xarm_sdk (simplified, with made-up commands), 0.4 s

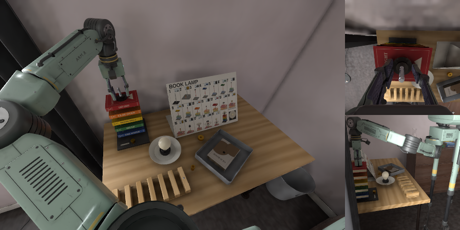R 789 27 269, 0 0 -100, 0 -100 0, 46. Base. Head -20 44. Camera 233 -27 622, 68 -24 -70, -33 -94 0
arm.set_servo_cartesian([789.1, 26.5, 268.8, -180.0, -0.2, -0.1])
arm.set_gripper_position(325)
base.move(0.0, 0.0, 0.0)
head.move(-19.5, 44.1)

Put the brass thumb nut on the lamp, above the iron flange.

arm.set_servo_cartesian([786.4, 20.3, 316.6, -180.0, -0.2, 0.2])
base.move(-0.2, -0.1, 0.0)
head.move(-19.5, 44.0)
